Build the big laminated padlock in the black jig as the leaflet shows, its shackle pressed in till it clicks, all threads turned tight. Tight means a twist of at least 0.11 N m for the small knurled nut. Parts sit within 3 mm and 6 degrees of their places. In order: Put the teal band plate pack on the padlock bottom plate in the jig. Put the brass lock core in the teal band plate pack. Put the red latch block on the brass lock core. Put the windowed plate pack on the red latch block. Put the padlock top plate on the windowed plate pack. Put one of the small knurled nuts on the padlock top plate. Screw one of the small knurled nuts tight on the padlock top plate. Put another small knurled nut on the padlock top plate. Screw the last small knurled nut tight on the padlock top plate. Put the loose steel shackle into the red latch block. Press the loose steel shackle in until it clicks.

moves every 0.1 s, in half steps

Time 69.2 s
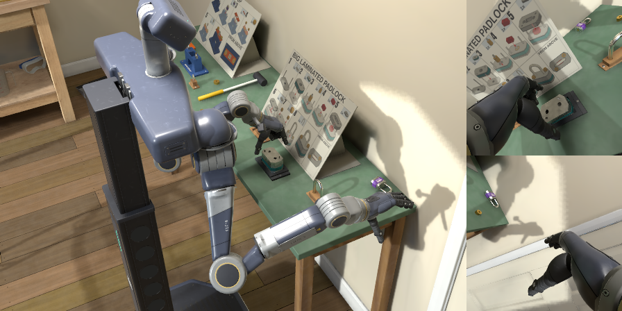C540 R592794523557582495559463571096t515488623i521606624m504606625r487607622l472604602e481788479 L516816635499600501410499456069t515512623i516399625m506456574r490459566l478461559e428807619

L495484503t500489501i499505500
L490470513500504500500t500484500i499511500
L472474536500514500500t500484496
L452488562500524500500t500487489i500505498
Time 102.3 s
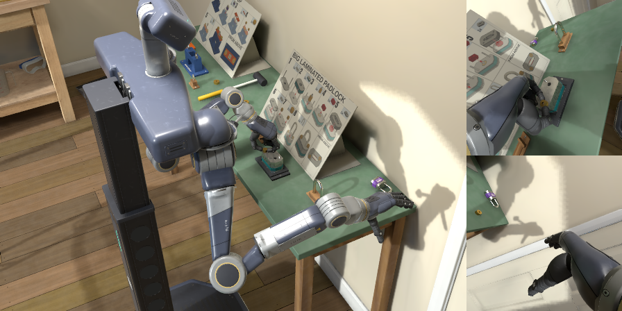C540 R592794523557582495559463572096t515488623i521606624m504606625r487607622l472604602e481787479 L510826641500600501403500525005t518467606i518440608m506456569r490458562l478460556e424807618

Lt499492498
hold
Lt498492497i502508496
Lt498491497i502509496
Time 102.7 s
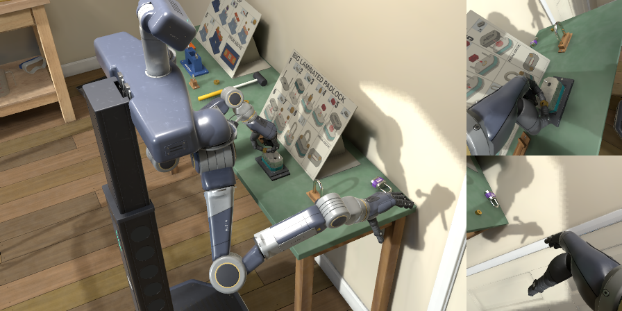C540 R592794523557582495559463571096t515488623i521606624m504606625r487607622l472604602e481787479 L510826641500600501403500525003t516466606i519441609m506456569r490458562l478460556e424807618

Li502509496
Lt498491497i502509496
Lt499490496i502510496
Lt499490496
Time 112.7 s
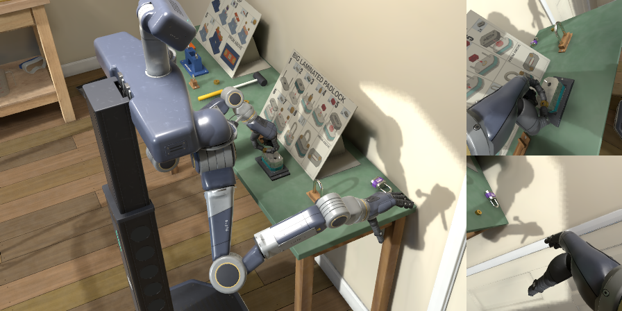C540 R592794523557582495559463571096t515488623i521606624m504606625r487607622l472604602e481787479 L511826641500600501403500525002t514466606i522441608m506456569r490458562l478460556e424807618

Li501510496
Lt500490496
Lt497498500i502502500
Lt496501500i503498500
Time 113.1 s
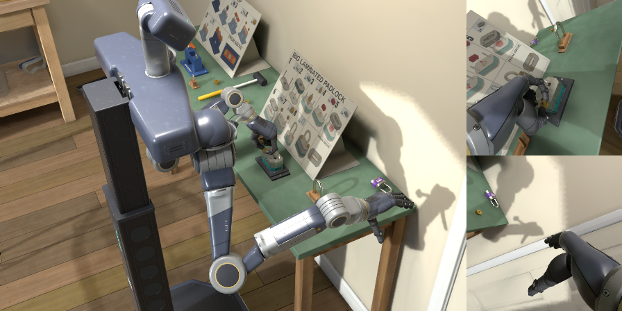C540 R592794523557582495559463571096t515488623i521606624m504606625r487607622l472604602e481787479 L510826641500600501403500525000t509464606i526444608m506456569r490458562l478460556e424807618

Lt497502500i503497500
Lt501503500i500496500
Lt506503500i495495500
Lt510503500i491495500
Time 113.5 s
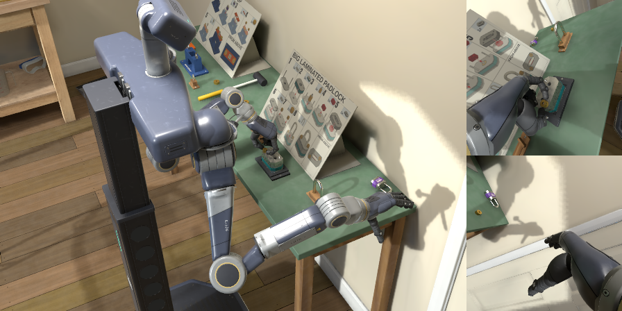C540 R592794523557582495559463572096t515488623i521606624m504606625r487607622l472604602e481787479 L510826641500600501403500525004t509467606i527439609m506456569r490458562l478460556e424807618

Lt510502500i491497500
Lt506500499i495502499
Lt502495498i499507498
Lt500492497i501510497
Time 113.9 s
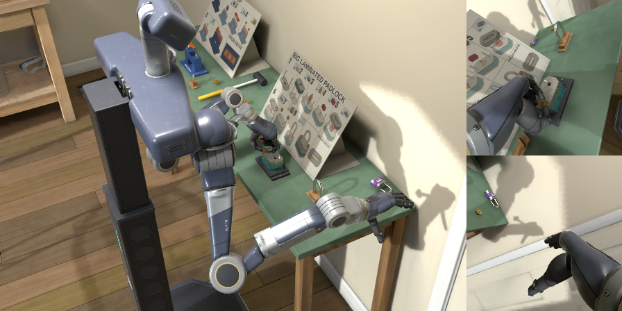C540 R592794523557582495559463572096t515488623i521606624m504606625r487607622l472604602e481787479 L510826641500600501403500525005t518467606i518439608m506456569r490458562l478460556e424807618

Lt498492497i501509497
hold
Lt498492497
Li502509496
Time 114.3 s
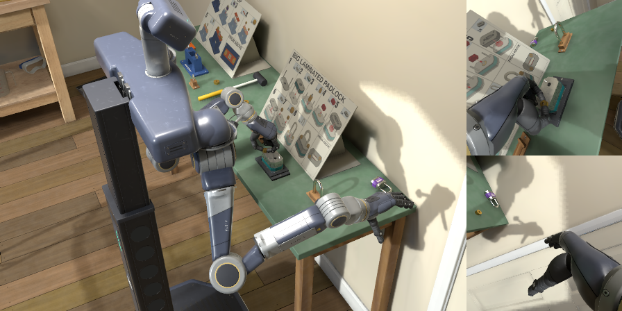C540 R592794523557582495559463571096t515488623i521606624m504606625r487607622l472604602e481787479 L510826641500600501403500525003t517466606i518441608m506456569r490458562l478460556e424807618

Lt498491497i503509496
Lt498491496
Lt498490496i503510496
Lt498490496
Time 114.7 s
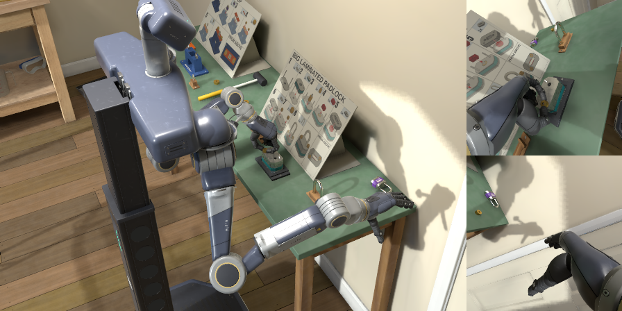C540 R592794523557582495559463571096t515488623i521606624m504606625r487607622l472604602e481787479 L511826641500600501403500525002t513466607i523441609m506456569r490458562l478460556e424807618

Lt499489496i500510496
Lt497498500i501502500
Lt497500500i503500500
Lt496502499i503498499
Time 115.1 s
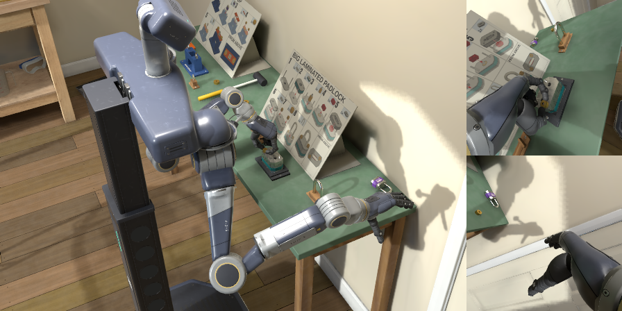C540 R592794523557582495559463571096t515488623i521606624m504606625r487607622l472604602e481787479 L510826641500600501403500525000t508464607i527443609m506456569r490458562l478460556e424807618

Lt499502499i502497499
Lt504503500i497495500
Lt509503500i492495500
Lt511503500i490497500
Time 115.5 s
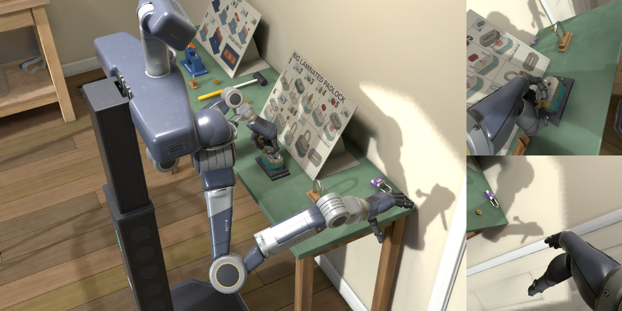C540 R592794523557582495559463572096t515488623i521606624m504606625r487607622l472604602e481787479 L510826641500600501403500525006t511468606i525438608m506456569r490458562l478460556e424807618

Lt507501500i493500500
Lt504497499i498505499
Lt501493498i501509498
Lt500491497i501510497
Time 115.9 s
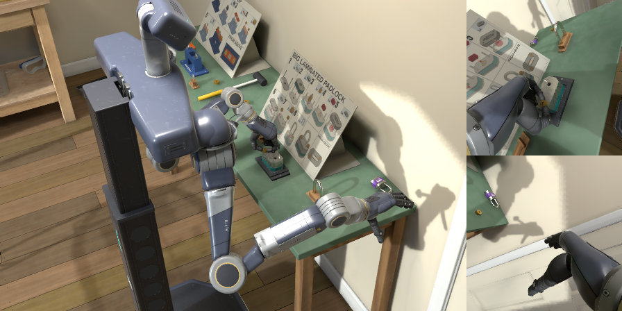C540 R592794523557582495559463572096t515488623i521606624m504606625r487607622l472604602e481787479 L510826641500600501403500525004t518467606i519440608m506456569r490458562l478460556e424807618

Lt498492498
hold
Lt498492497i502508496
Lt498492496i503509496
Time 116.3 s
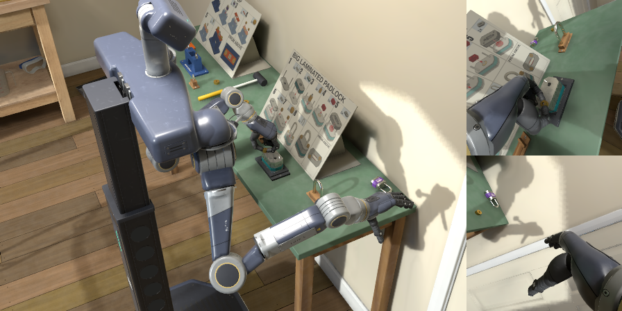C540 R592794523557582495559463571096t515488623i521606624m504606625r487607622l472604602e481787479 L510826641500600501403500525003t517466607i518441609m506456569r490458562l478460556e424807618

Lt497491496
Li503510496
Lt498490496
Li500510496
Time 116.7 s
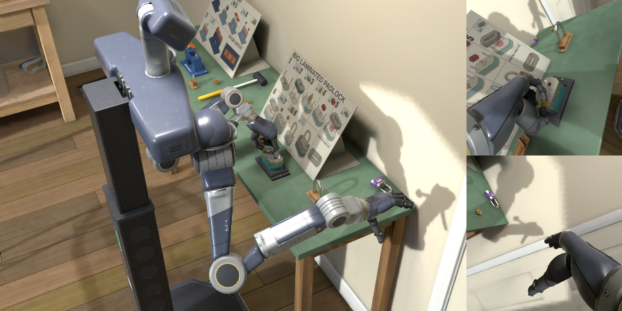C540 R592794523557582495559463571096t515488623i521606624m504606625r487607622l472604602e481787479 L511826641500600501403500525001t511465607i524442609m506456569r490458562l478460556e424807618

Lt501490497
Lt498499500i502501500
Lt496502499i504498499
Lt497502499
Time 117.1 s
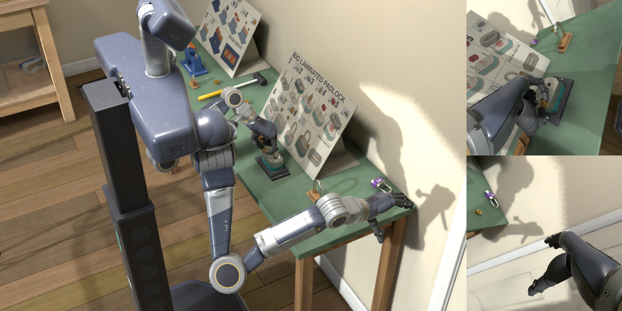C540 R592794523557582495559463571096t515488623i521606624m504606625r487607622l472604602e481787479 L510826641500600501403500525001t507465606i527443608m506456569r490458562l478460556e424807618

Lt501502500i499496500
Lt508503500i494495500
Lt511503500i490496500
Lt509502500
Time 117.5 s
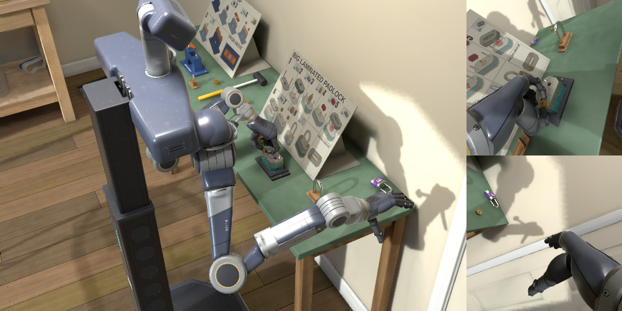C540 R592794523557582495559463572096t515488623i521606624m504606625r487607622l472604602e481787479 L510826641500600501403500525007t514468606i522437608m506456569r490458562l478460556e424807618

Lt505499499i496502499
Lt502495498i500507498
Lt501491497i501510497
Lt499492498i501509498
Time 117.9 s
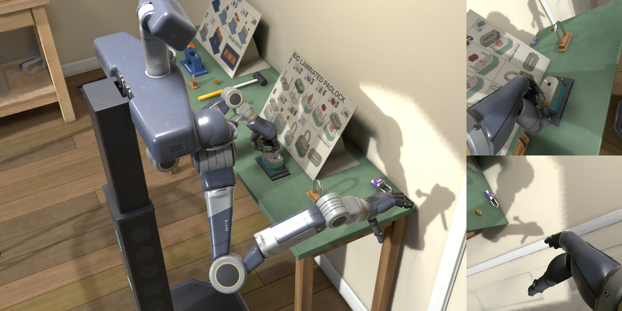C540 R592794523557582495559463572096t515488623i521606624m504606625r487607622l472604602e481787479 L511826641500600501403500525004t518467606i518440608m506456569r490458562l478460556e424807618

hold
Lt498492497i502509497
Lt498491496
Li503509496
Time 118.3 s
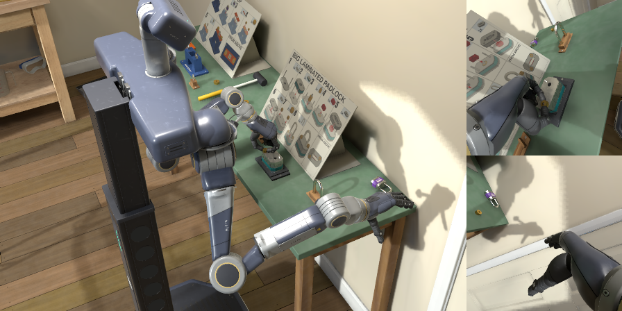C540 R592794523557582495559463571096t515488623i521606624m504606625r487607622l472604602e481787479 L511826641500600501403500525003t515466607i519441609m506456569r490458562l478460556e424807619

Lt498490496
Lt498490496i502510496
Li501510496
Lt501490497i500510496
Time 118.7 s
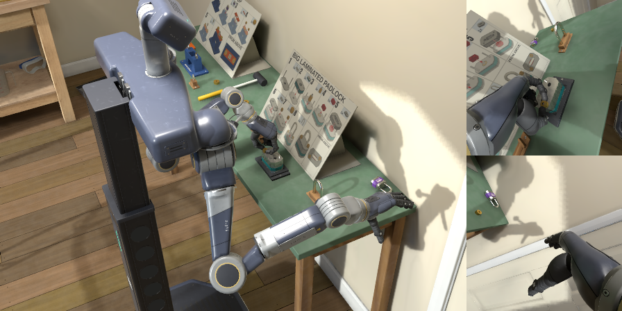C540 R592794523557582495559463571096t515488623i521606624m504606625r487607622l472604602e481787479 L511826641500600501403500525000t510465606i525443608m506456569r490458562l478460556e424807618

Lt498499500i502502500
Lt497501500i503499500
Lt497502500i503497500
Lt500502499i501496499
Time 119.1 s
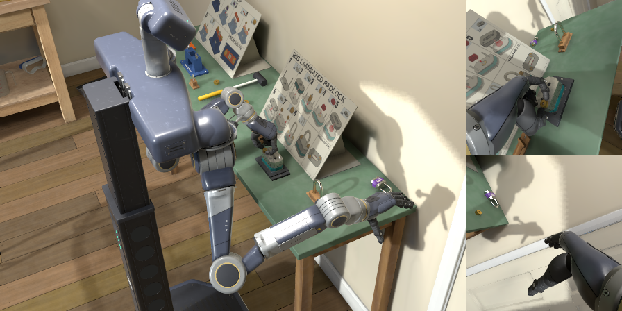C540 R592794523557582495559463571096t515488623i521606624m504606625r487607622l472604602e481787479 L510826641500600501403500525001t507465606i529442608m506456569r490458562l478460556e424807618

Lt505503500i496495500
Lt509503500i491495500
Lt510503500i490497500
Lt507500499i494501499
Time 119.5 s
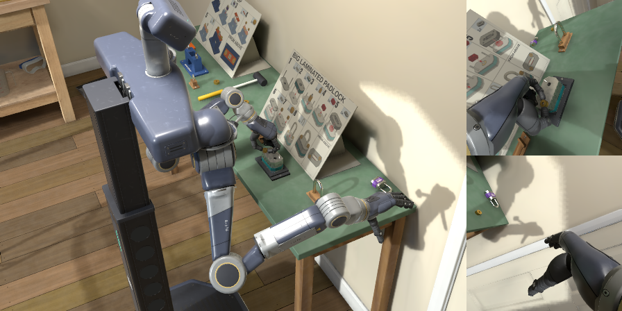C540 R592794523557582495559463572096t515488623i521606624m504606625r487607622l472604602e481787479 L510826641500600501403500525008t517469606i519437608m506456569r490458562l478460556e424807618

Lt503496499i498506499
Lt501492498i501510498
Lt500491497i501510497
Lt499492497i502509496
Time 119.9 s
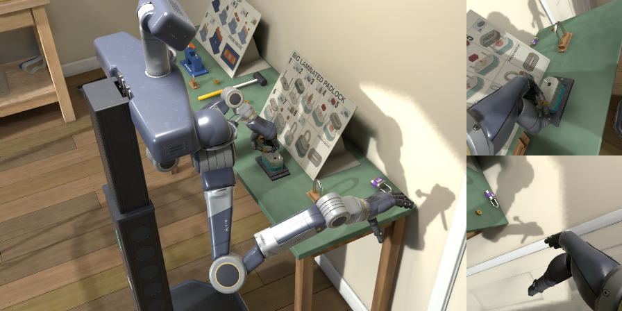C540 R592794523557582495559463572096t515488623i521606624m504606625r487607622l472604602e481787479 L510826641500600501403500525003t518467606i518441608m506456569r490458562l478460556e424807618

Lt498492497
Lt498492497
Lt498492497i502509496
Lt498491497i503509496
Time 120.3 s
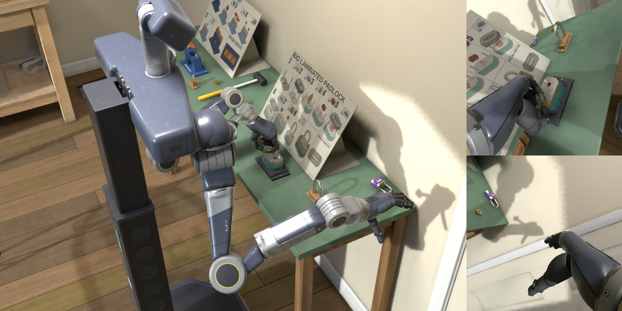C540 R592794523557582495559463571096t515488623i521606624m504606625r487607622l472604602e481787479 L510826641500600501403500525002t515466606i520441609m506456569r490458562l478460556e424807618

Lt498490496
Li502510496
Lt500490496
hold
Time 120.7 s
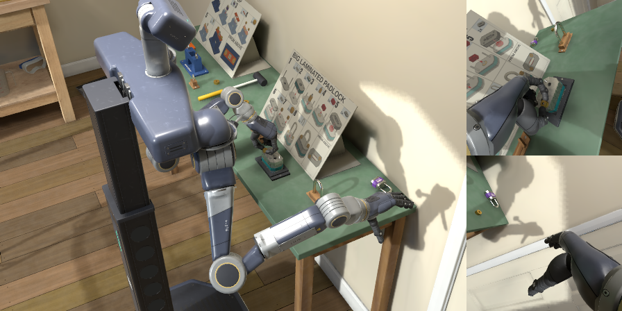C540 R592794523557582495559463571096t515488623i521606624m504606625r487607622l472604602e481787479 L510826641500600501403500525000t510464607i526443609m506456569r490458562l478460556e424807618

Lt497500500i502500500
Lt496502500i503497500
L498502502i502497500
Lt502503500i498495500
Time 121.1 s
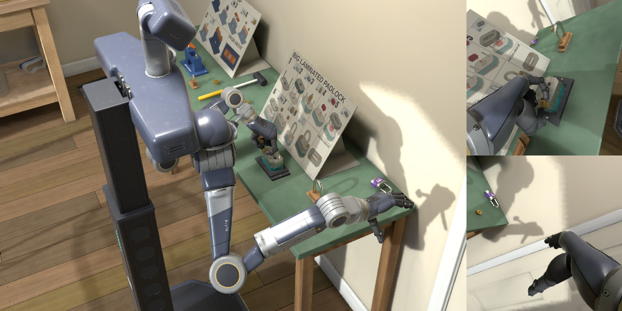C540 R592794523557582495559463571096t515488623i521606624m504606625r487607622l472604602e481787479 L510826641500600501403500525002t506466606i528441608m506456569r490458562l478460556e424807618

Lt508503500i493495500
Lt511503500i490496500
Lt509501499
Lt505498499i497503499
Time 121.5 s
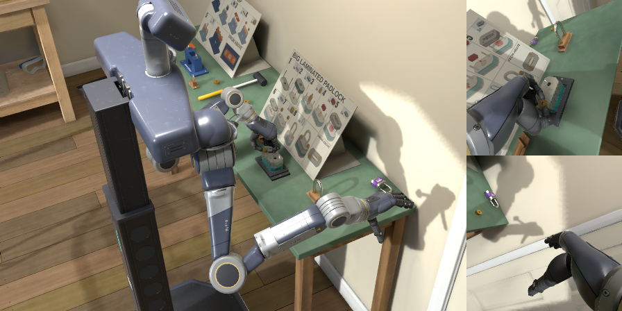C540 R592794523557582495559463571096t515488623i521606624m504606625r487607622l472604602e481787479 L510826641500600501403500525007t518468606i518437608m506456569r490458562l478460556e424807618

Lt501494498i500508498
Lt500491497i501511497
Lt498492497
hold
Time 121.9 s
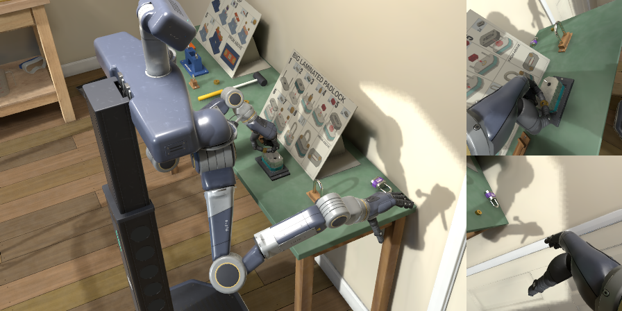C540 R592794523557582495559463571096t515488623i521606624m504606625r487607622l472604602e481787479 L510826641500600501403500525003t518466606i518441608m506456569r490458562l478460556e424807618

Lt498492497i502508496
Lt498492497i503509496
Lt497491497
Lt497491496i502510496
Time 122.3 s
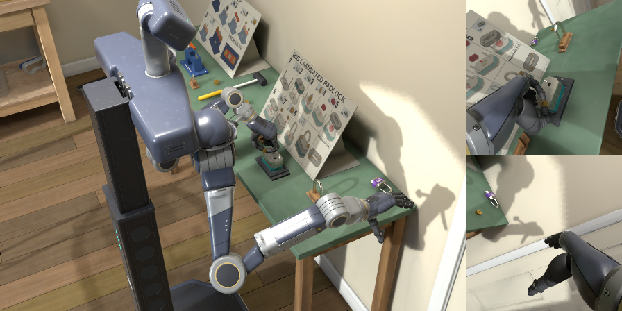C540 R592794523557582495559463571096t515488623i521606624m504606625r487607622l472604602e481787479 L511826641500600501403500525002t514466607i521441609m506456569r490458562l478460556e424807618

Lt498490496i502510496
Lt499490496
hold
Lt497499499i501502499
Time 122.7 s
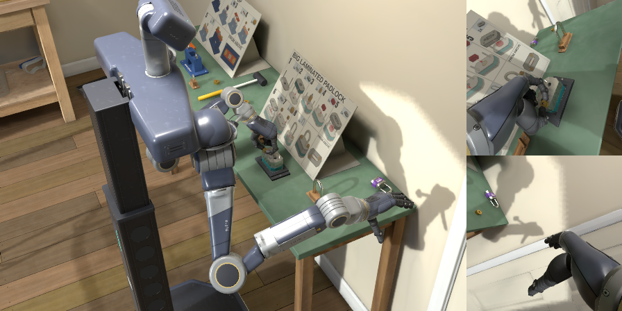C540 R592794523557582495559463571096t515488623i521606624m504606625r487607622l472604602e481787479 L511826641500600501403500525000t510464607i526443609m506456569r490458562l478460556e424807618

Lt496501499i503499499
Lt496502500i503498500
Lt500503500i499496500
Lt506503500i495495500
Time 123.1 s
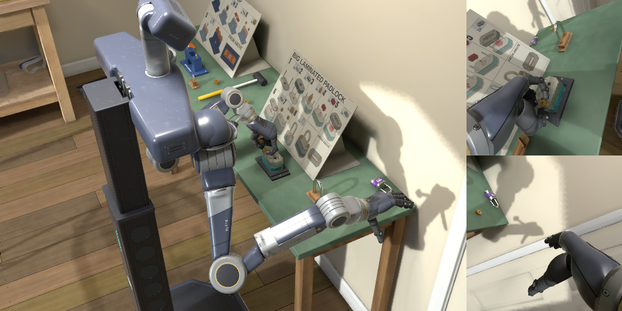C540 R592794523557582495559463572096t515488623i521606624m504606625r487607622l472604602e481787479 L510826641500600501403500525004t507467606i527440608m506456569r490458562l478460556e424807618

Lt510503500i491495500
Lt510502500i491497500
Lt506499500i495501500
Lt503495499i499507499
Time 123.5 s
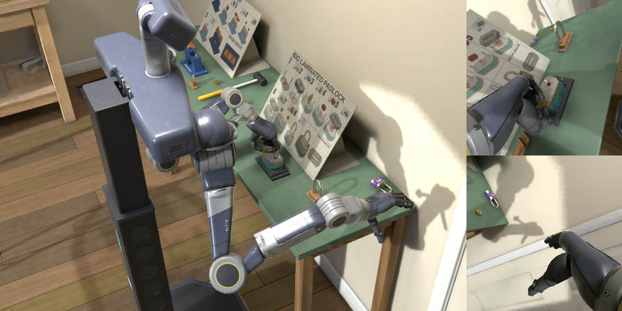C540 R592794523557582495559463572096t515488623i521606624m504606625r487607622l472604602e481787479 L510826641500600501403500525006t518468606i518438608m506456569r490458562l478460556e424807618

Lt501492497i501510497
Lt499492497i502510497
hold
Lt498492497
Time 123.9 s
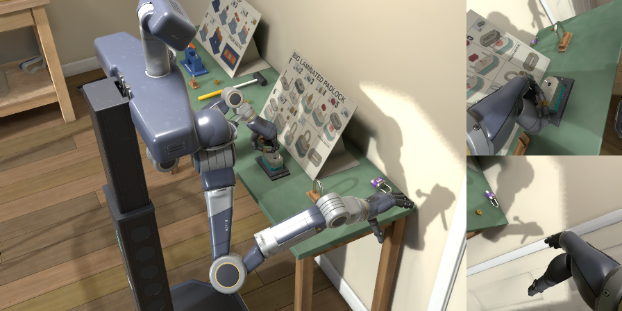C540 R592794523557582495559463572096t515488623i521606624m504606625r487607622l472604602e481787479 L511826641500600501403500525003t518466606i519441609m506456569r490458562l478460556e424807618

Lt498492497
Lt497492497i502509496
Lt497491496
Li502510495
